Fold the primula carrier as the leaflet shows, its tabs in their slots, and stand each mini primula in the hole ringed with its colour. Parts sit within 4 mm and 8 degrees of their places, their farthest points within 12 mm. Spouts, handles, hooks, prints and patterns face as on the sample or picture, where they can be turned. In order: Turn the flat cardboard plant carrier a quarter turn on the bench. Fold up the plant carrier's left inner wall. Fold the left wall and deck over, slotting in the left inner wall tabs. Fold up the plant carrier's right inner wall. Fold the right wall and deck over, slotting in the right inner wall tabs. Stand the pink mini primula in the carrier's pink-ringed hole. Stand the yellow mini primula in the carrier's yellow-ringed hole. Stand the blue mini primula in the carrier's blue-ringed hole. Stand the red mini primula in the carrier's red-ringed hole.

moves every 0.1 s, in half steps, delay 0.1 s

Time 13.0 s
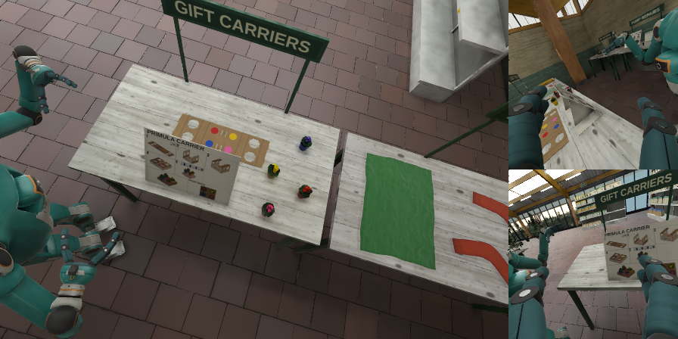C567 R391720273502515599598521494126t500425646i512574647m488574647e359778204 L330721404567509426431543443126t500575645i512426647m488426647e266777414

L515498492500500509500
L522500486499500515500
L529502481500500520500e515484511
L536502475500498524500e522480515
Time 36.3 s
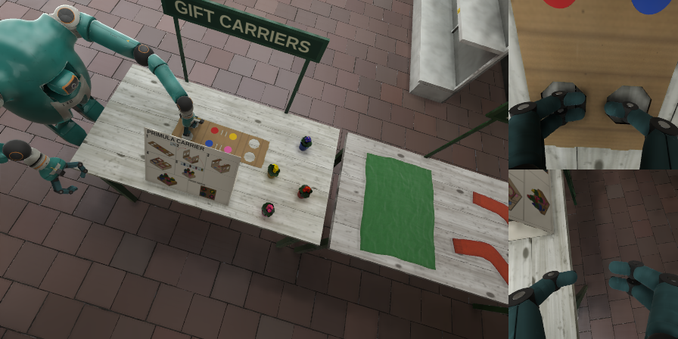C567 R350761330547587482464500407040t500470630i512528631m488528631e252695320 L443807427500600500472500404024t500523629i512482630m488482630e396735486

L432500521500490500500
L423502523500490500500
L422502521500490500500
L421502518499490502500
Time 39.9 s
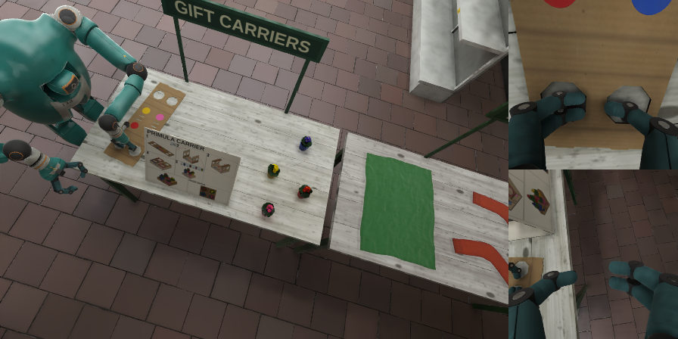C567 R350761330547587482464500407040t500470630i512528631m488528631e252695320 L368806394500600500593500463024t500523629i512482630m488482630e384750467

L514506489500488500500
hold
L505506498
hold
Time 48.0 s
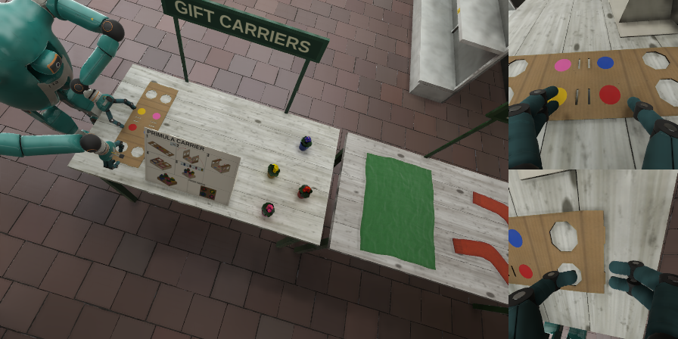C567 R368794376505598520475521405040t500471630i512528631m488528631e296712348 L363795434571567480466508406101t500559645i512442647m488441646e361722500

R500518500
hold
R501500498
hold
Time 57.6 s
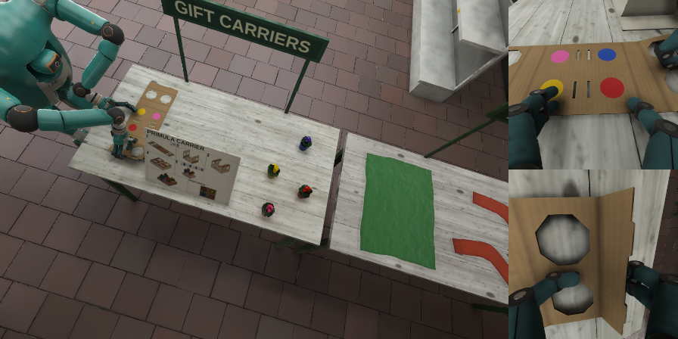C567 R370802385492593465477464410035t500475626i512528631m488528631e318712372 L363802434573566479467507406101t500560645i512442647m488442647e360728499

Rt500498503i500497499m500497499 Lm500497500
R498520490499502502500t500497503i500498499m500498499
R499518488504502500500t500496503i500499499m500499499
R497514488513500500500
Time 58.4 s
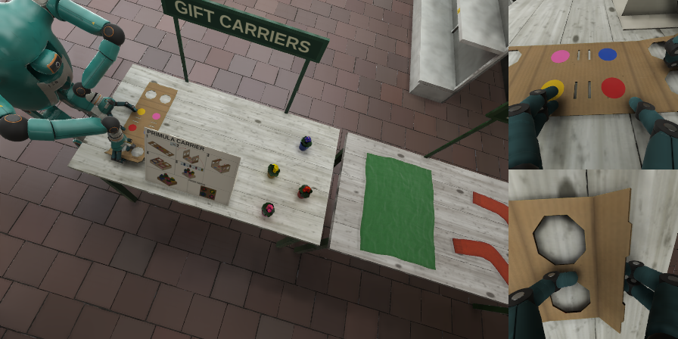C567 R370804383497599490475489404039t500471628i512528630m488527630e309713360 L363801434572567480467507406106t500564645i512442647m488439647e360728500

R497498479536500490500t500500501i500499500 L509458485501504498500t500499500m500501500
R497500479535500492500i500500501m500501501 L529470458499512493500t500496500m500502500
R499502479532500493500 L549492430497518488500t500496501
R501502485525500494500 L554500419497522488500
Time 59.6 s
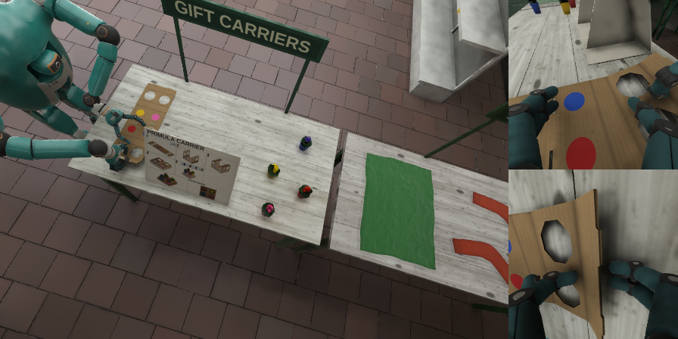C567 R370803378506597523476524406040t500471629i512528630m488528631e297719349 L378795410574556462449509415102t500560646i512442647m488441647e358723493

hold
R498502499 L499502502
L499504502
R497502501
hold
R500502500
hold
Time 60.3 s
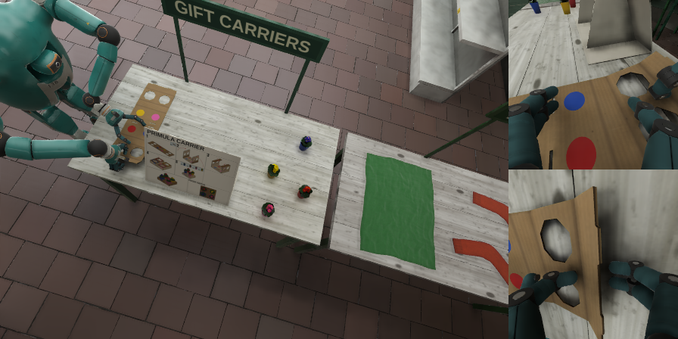C567 R369803378506597523476524406040t500471629i512528630m488528631e297718349 L378795410574556462449509415102t500560646i512442647m488441647e358724493

R499504497 L497502492
R499506493 L494506475500498500500
R501508489500498500500 L494512471500496500500
R501508489 L494520480
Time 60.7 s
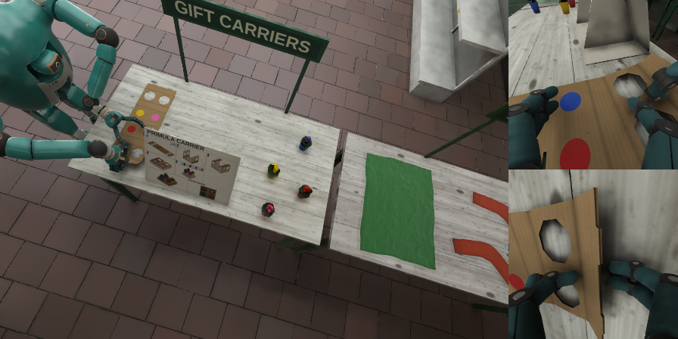C567 R369804376506597523476524406040t500471629i512528630m488528631e297719349 L377797406574556463450510414102t500560646i512442647m488441647e355726489

R500508500502498501500 L498524490
R502506514 L499528497
R505500522503500499500 L498528499
R507488523 L500526500
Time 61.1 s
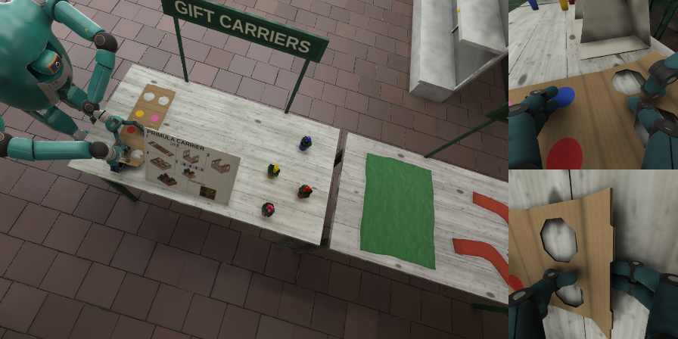C567 R370805379506597525477525406040t500471629i512528630m488528631e298720350 L376802405575556463451509413102t500560646i512442647m488441647e354730487

R507482523m500500499 L499522502
R507480523m500499499 L501522503504500500500
R508480526i500497500 Lm500501500
R510480531m500496499
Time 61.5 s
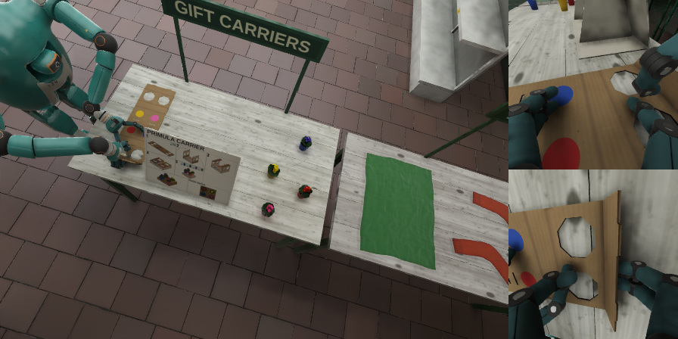C567 R371801383506597525477525406043t500471629i512531631m488531632e299718350 L376802405575554462450507413101t500559646i512442647m488440646e354731487

R512484536i500495499m500495498e515486511 Lt500502499m500502500
R511492538i500494498m500494498e518490513
R512502536i500493498m500493498e516498512 Lm500503501
R511512534i500493498m500493498 Lt500503500
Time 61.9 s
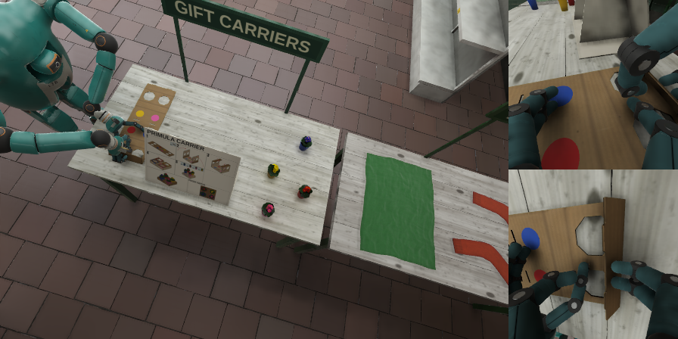C567 R372800390506597525477525406041t500471629i512529631m488529630e302717353 L376802405575554462451507413101t500559645i512442647m488440646e354731488

R510516527 Lm500503501
R508518521 Lt500503501m500503501
R505518513m500499500 Lm500503501
R503516508i500500501m500500501 Lm500503501
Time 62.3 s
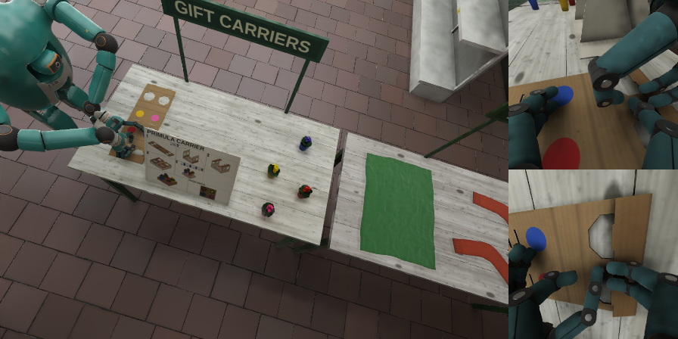C567 R373803395506597525477525406036t500471629i512524629m488524629e305719355 L376802405575554462451507413101t500559645i512442647m488441647e354731488

R504512502i500501501m500501501
Ri500502502m500502502 Lt500503500m500503500
Rm500503502 Lm500504500
Ri500503502
Ri500504502m500504502 Lt500504500
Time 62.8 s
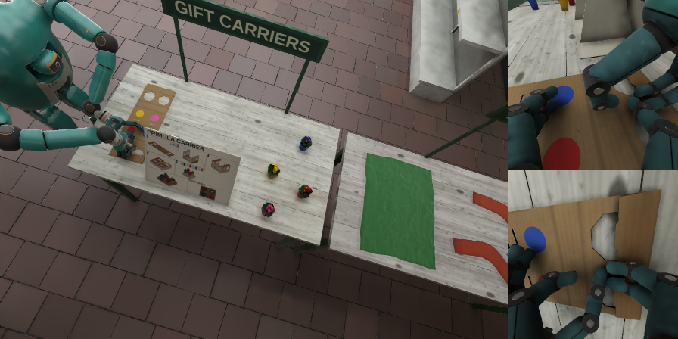C567 R374804395506597524477525406037t500471629i512525630m488525630e305719355 L376802405575554462451507413101t500559646i512442647m488441646e354731488

hold
Ri500504502m500504502 L498520499
Ri500504502m500504502 Lm500503501
Ri500505501m500504501
Rm500505501
hold
Ri500504502m500504502
Ri500504502m500504502 Lt500503499
hold
R500502491i500504502 Lm500502500
R499494484m500504502 L497520501
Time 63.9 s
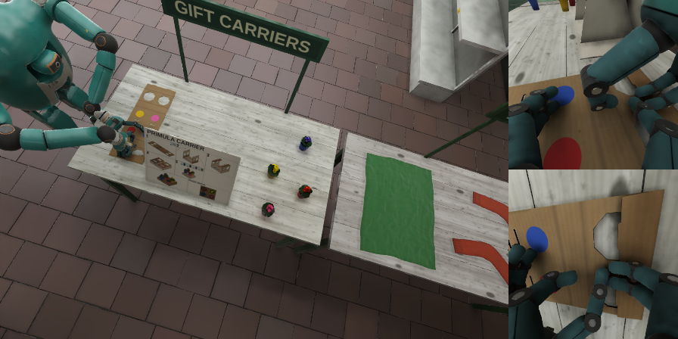C567 R374804396506597524477525406040t500471629i512528630m488528630e305719355 L377802405575554462451507413101t500561645i512442647m488442647e354731487

R497484474 Lt500502500
R494478466 Lm500501501
R492482461
R491494458m500500501
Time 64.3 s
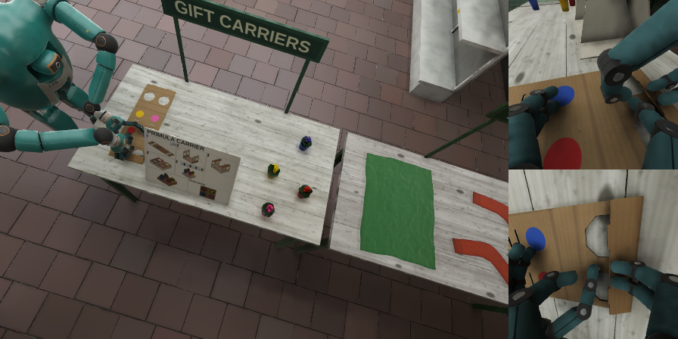C567 R373800391506597525477525406042t500471629i512530632m488531632e303717353 L377802405575554462451507413101t500561645i512442647m488442647e354731487

R493502459i500498499m500499500 Lt500502500m500501500
R495504464i500497499m500497499
R496504476m500497498
Ri500498499
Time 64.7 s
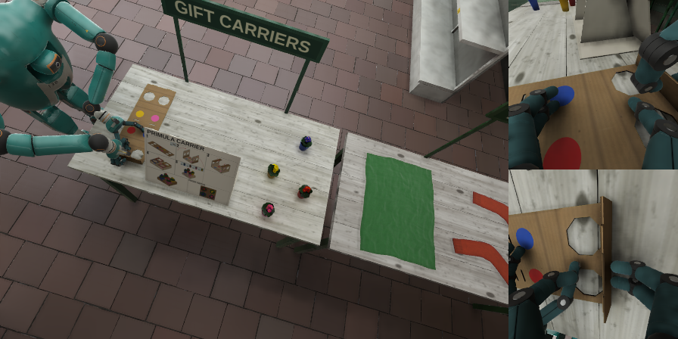C567 R371800382506597525477526406041t500471629i512529631m488530632e298717350 L377802405575554462451507413101t500560645i512442647m488442647e354731487

Lm500501500
Lt500501500m500500501
Lm500500501
Lm500499500
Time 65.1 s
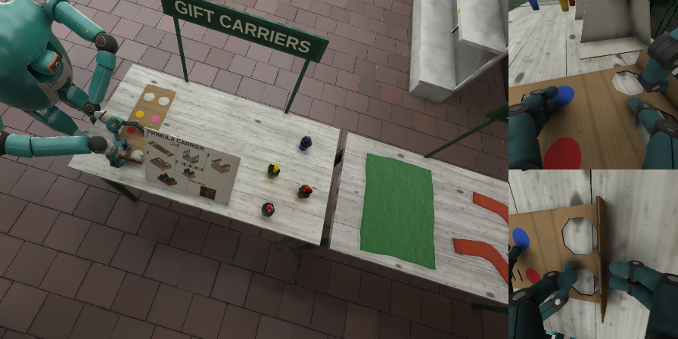C567 R370800382506597525477526406040t500471629i512528631m488528630e298717350 L377802405575554462451507413101t500560645i512442647m488442647e354731487

Lm500500499
R504502497
Lt500502501
R503502499
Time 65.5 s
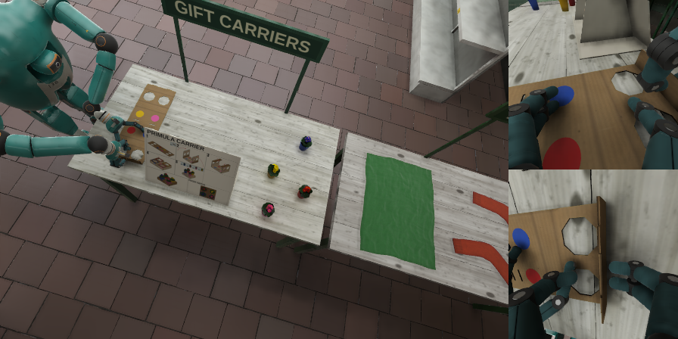C567 R371800381506597525477526406040t500471629i512528631m488528630e298717350 L377802405575554462451507413101t500560645i512442647m488441646e354731487

Lt500501501
hold
L497518501m500500501
L499512497t500502500
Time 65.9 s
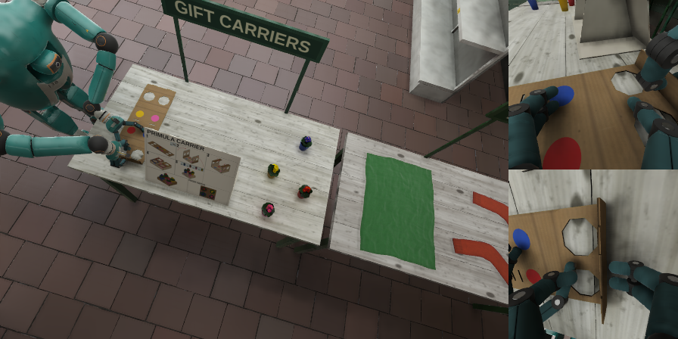C567 R371800382506597525477526406040t500471629i512528631m488528630e298717350 L376802405575554462451507413101t500560646i512442647m488441646e354731488

L499502493
L499488493507498499500t500502499
L498478499
L486472520504494502500
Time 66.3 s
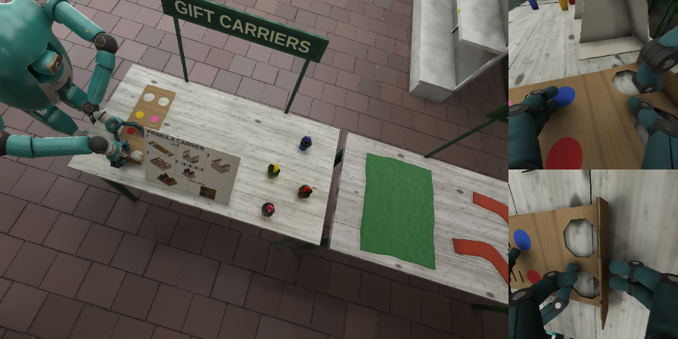C567 R371800381506597525477526406040t500471629i512528631m488528630e298717350 L376800404575556464451509413102t500561646i512442647m488441647e354730487

L473478547503488508500t500499500
L463486564504484511500e513478524
L456494574504482511500e511484523
L453496571503482512500
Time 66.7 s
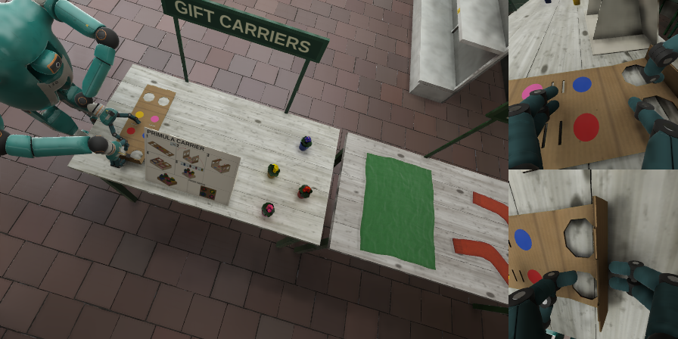C567 R371799381506597525477526406040t500471629i512528631m488528630e298717350 L369795417574561473460508409102t500560646i512442647m488441647e357724491

L459500564503482512500
L470500550503486508500
L478502532502492505500
L491500515
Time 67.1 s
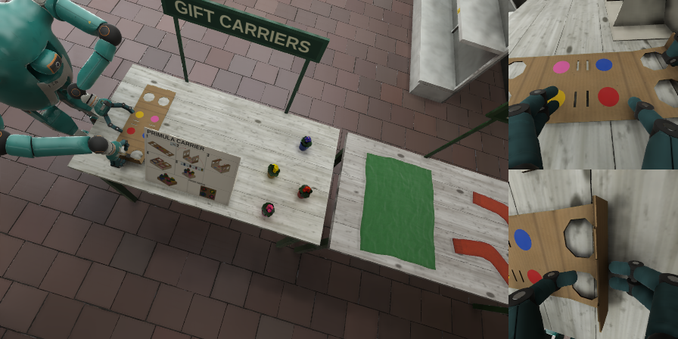C567 R371800381506597525477526406040t500471629i512528631m488528630e298717350 L362795429572566481469507405102t500560646i512442647m488441647e359724495

hold
L500502500
hold
Rt500496501i500505501m500504501 L498504499
R498502499503500499500t500492507i500513512m500513512 L499512497
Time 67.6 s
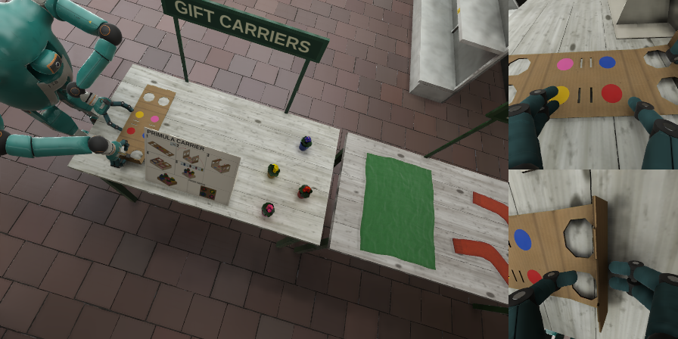C567 R371800381506597525477526406041t500470630i512529631m488529631e298717350 L361795429572567482469508405102t500560646i512442647m488441647e359724495

R497504496505500498500t500483515i500517515m500517515 L500522496502500501500
R495506491510500498500t500483513i500513511m500513511 L500526496
R495504487512500499500t500488508i500507505m500507505 L499524497
R496500489515498496500i500505502m500505502 L498522499
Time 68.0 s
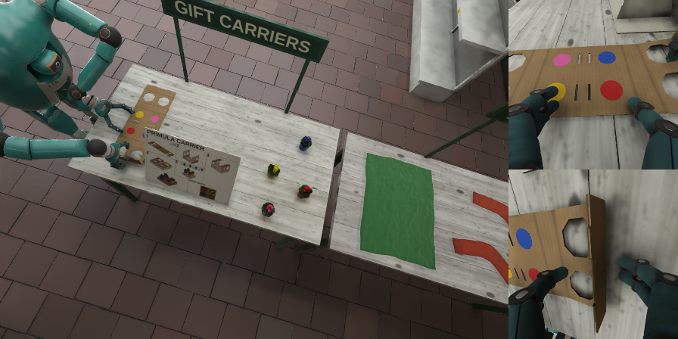C567 R370800380508595531477532408076t500451645i512545645m488545645e296719348 L361800429572567482469508405102t500560646i512442647m488441647e358727494

R496500494518498495500i500507502m500507502 L500520500
R498500499520500496500t500499499i500507501m500507501 L501518498
R499500502520500496500t500499500i500507501m500507501 L500520500
R498500504519500498500i500506500m500506500
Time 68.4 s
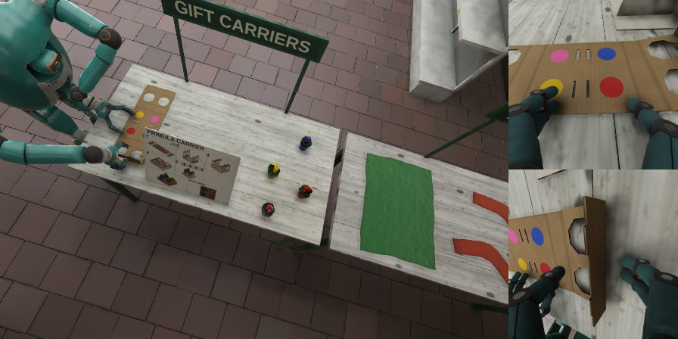C567 R370798380511589544480545413083t500449645i512550647m488550647e293721346 L361802428573566481469507405101t500559645i512442647m488441647e357729494

R500500504516500499500 Lm500501500
R502500505512500499500
R503502508509500500500
R503502517 Lt500502500m500502500
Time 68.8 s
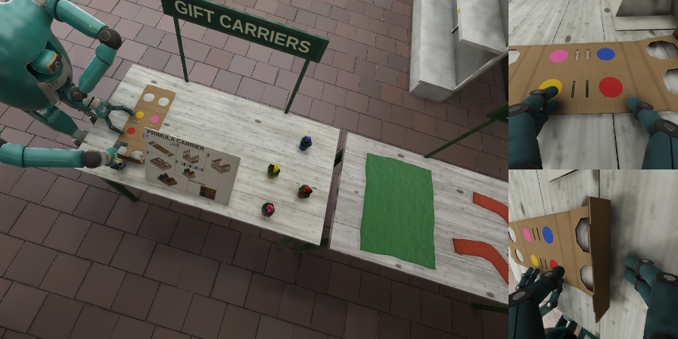C567 R370796381512585550480552417087t500449646i512553647m488553647e292723346 L361802428573566481469507405101t500559645i512442647m488440646e358729494

R506502525i500500501m500500501
R509500528i500499501m500499501
R508494530i500498500 Lt500503500
R509484528m500498500 L501518503m500503501
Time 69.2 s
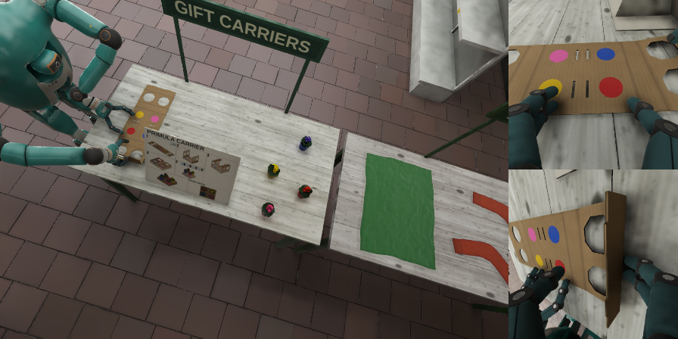C567 R371796386512585551480553417087t500449646i512553647m488553647e293723346 L361802428573566481469506405101t500559645i512442647m488440646e358729494

R508474526i500498500
R508466526i500498500m500498500
R510460527m500498500e507470503 Lt500503500
R510460536497500501500m500498500
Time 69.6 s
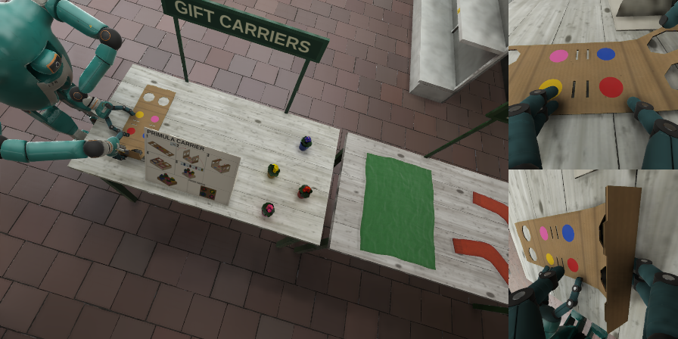C567 R373789392512585551480553417086t500449646i512551647m488552647e295719347 L361802428573566481469506405101t500559645i512442647m488440646e358729494

R514464546495500502500i500498500m500498499 Lm500503501
R516472554 Lt500504500
R516482560i500497499m500497499
R517490563498500499500
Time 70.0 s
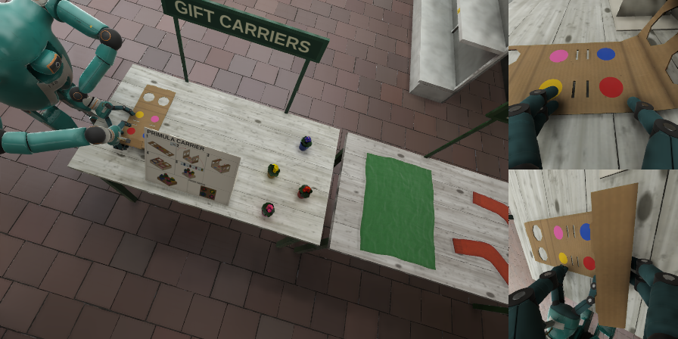C567 R375782404512586549479550416086t500449646i512552646m488551646e299715351 L361802428573566481469507405101t500559646i512442647m488441646e358729494

R517496561497500501500m500497500 Lm500503501
R515500558497500501500 Lm500504501
R515502552i500497501
R513502542497500501500m500498501 Lt500504500
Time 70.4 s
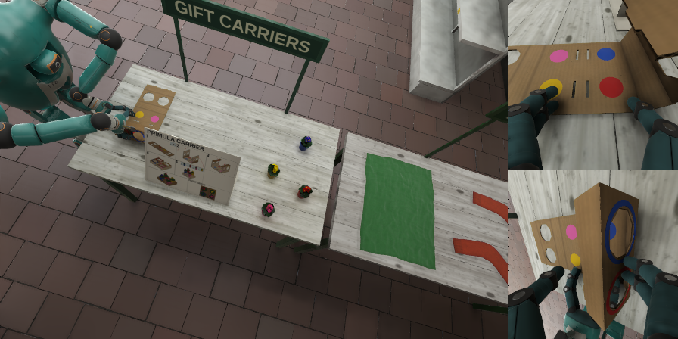C567 R378781416511588547479548415084t500449646i512550646m488550646e306713356 L361802428573566481470507405101t500560646i512442647m488441646e358729494

R510502531m500499501
R506500516
R505502504
R503502499 Lt500504499
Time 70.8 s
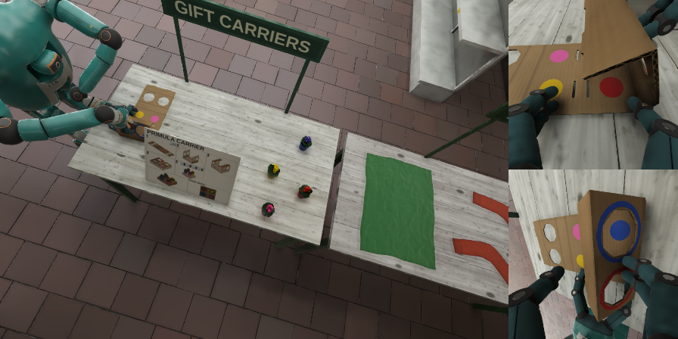C567 R379781421511588545479547414084t500449646i512550646m488550647e308713359 L361802428573566481470506405101t500560646i512442647m488441646e358729494

Ri500499501
Rt500509500
Rt500521500
Rt500518501
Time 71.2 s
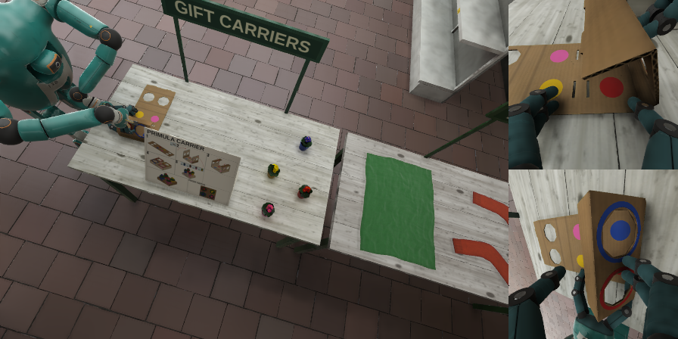C567 R379781421511588546479547414079t500454646i512550647m488550647e308713359 L361802428573566481470507405101t500560645i512442647m488441646e358729494

Rt500516500
Rt500515500
Rt500515499
Rt500511499
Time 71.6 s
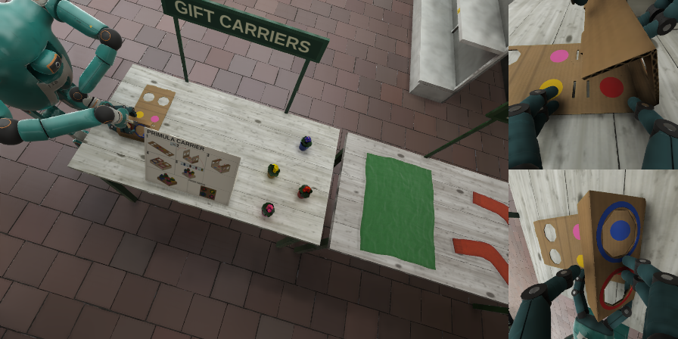C567 R379781421511588546479547414054t500478646i512550647m488549647e308713359 L361802428573566481470507405101t500560645i512442647m488441646e358729494

hold
hold
Lt500504500
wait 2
R504508502496498500500
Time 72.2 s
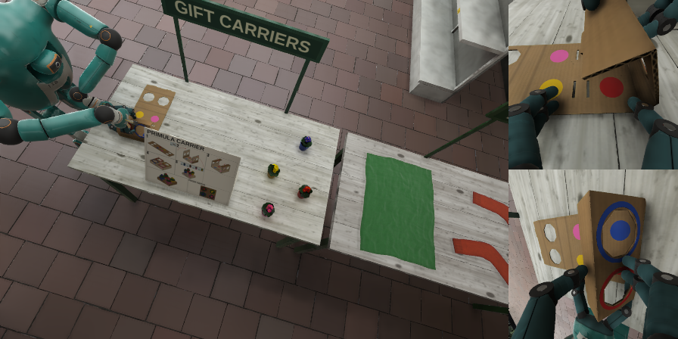C567 R379781421511588546479547414049t500483646i512550647m488549647e308713359 L361802428573566481470507405101t500560646i512442647m488441646e358729494

R506514507490498502500
R507522512482498505500t500502500
R508528515477498507500t500503500
R507528514472500507500t500504499e536482550 Lt500505499
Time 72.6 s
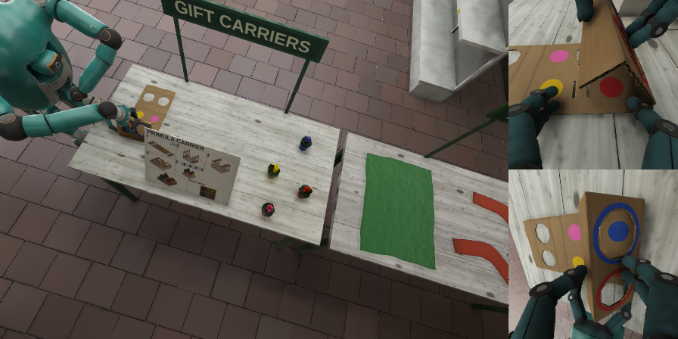C567 R380783422508593536479537410049t500483646i512550647m488549647e312712362 L361802428573566481470507405101t500560646i512442647m488441647e358729494

R506530512470500508500t500506498e534480554 Lm500503502
R505532509470500508500t500506498 Lt500504499
R503532508470500508500 Lm500502501
R504534506472500507500
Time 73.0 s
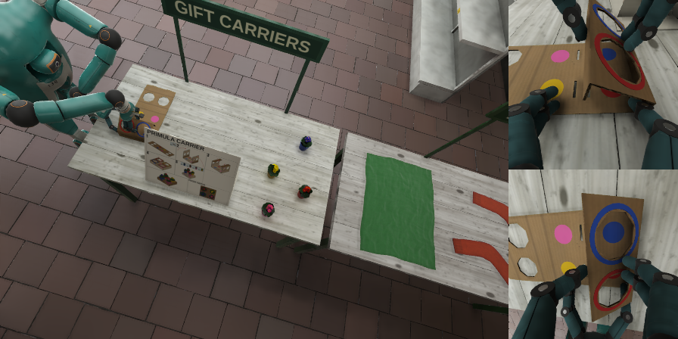C567 R381788425503599513478514403047t500485646i512550647m488549646e319707374 L361802428573566482470507405101t500561646i512442647m488442647e357729494

R504534506475500506500
R503532504482500505500
R503526499489500504500 Lt500503499m500501500
R502520496
